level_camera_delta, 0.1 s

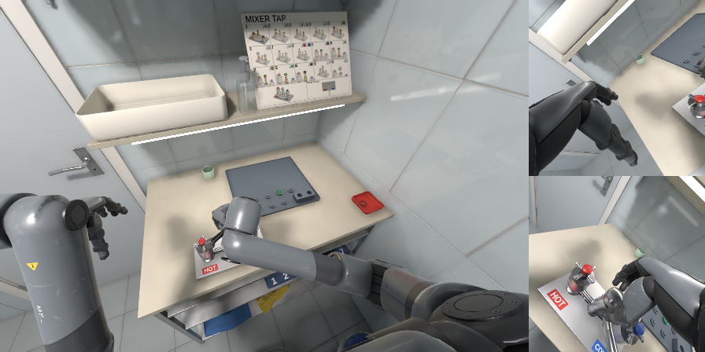R -122 545 328, -1 100 -1, -58 0 82, 46, tips 17 15 124, 26 78 124, 6 78 125, -13 40 66. L -368 409 249, 0 100 0, 26 0 -96, 96, tips 17 13 122, 29 -106 123, 6 -107 125, -18 -107 121. Base. Camera 681, 0 68 73, 100 0 0

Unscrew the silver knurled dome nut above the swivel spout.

R498500501500555499501t500499500i500501500m500501500r500500500 L500501500 B500500500
